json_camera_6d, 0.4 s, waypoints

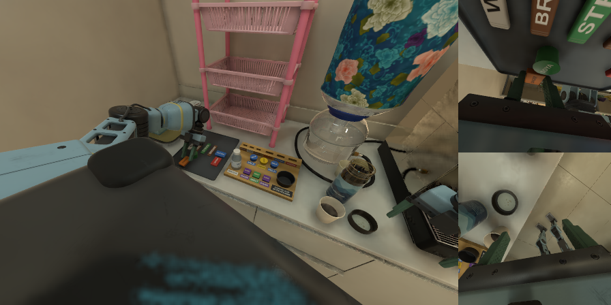R 444 195 359, 0 73 68, 30 65 -70, 100. L -200 21 729, -31 94 14, 87 34 -35, 33. Base. Head 39 43. Camera 549, 0 -73 -68
{"right": {"position": [0.444, 0.195, 0.359], "rotation": [0.954, -0.203, 0.220, 0.299, 0.652, -0.696], "gripper": 0.100}, "left": {"position": [-0.200, 0.021, 0.729], "rotation": [0.371, -0.011, 0.929, 0.875, 0.339, -0.346], "gripper": 0.033}, "base": [0.000, 0.000, 0.000], "head": [0.672, 0.753]}

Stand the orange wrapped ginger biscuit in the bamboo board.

{"right": {"position": [0.444, 0.195, 0.358], "rotation": [0.955, -0.203, 0.218, 0.298, 0.654, -0.695], "gripper": 0.100}, "left": {"position": [-0.070, -0.048, 0.678], "rotation": [0.438, -0.398, 0.806, 0.892, 0.301, -0.337], "gripper": 0.031}, "base": [0.000, 0.000, 0.000], "head": [0.671, 0.753]}
